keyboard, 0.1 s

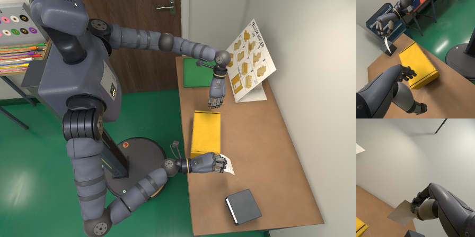R 149 852 292, 79 61 7, 60 -80 6, 0, tips 15 42 124, 20 52 126, 4 54 124, -12 48 121, -27 50 109. L 136 881 647, -5 98 20, 12 -19 97, 79, tips 15 0 124, 21 -94 125, 4 -94 125, -13 -95 121, -27 -95 106. Base. Camera 1901, -3 86 51, 100 4 0

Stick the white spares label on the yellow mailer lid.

R> a7 w22 e1 l1 L> x1
